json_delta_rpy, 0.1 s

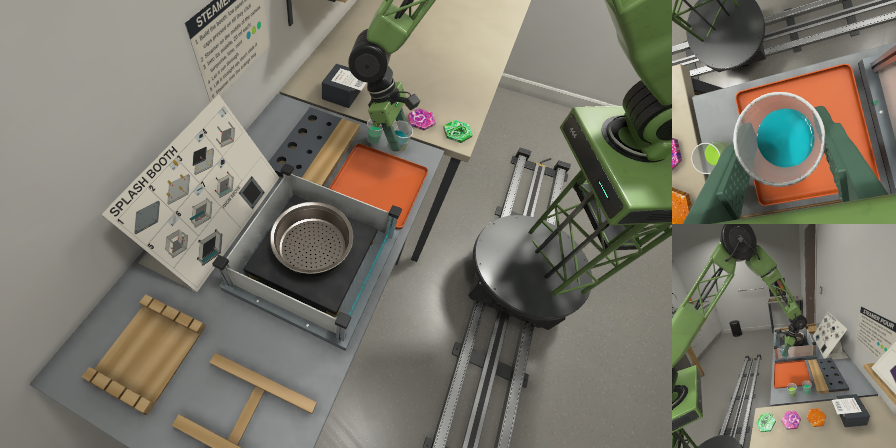R 694 -14 201, -39 21 -90, 48 88 -1, 53. Base. Camera 916 703 938, -4 -53 -84, -100 5 2

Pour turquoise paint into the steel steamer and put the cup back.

{"arm": {"position": {"x": 17.6, "y": 15.4, "z": 2.9}, "rotation": {"roll": -0.5, "pitch": -0.9, "yaw": -0.1}, "grip": 0.42}}
